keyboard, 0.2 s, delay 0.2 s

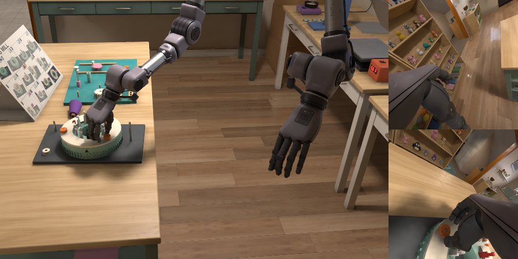R -308 855 1251, -10 99 4, -53 -2 -85, 35, tips 13 20 125, 23 70 125, 5 69 125, -11 40 66, -27 38 59. L 248 620 831, 0 100 0, 62 0 78, 96, tips 15 12 123, 26 -105 124, 5 -106 125, -16 -106 122, -40 -102 103. Base. Camera 947, 2 55 84, 100 -3 0

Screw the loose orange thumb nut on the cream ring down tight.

R> d3 f2 w5 q8 x4 thumb 1 1 -1
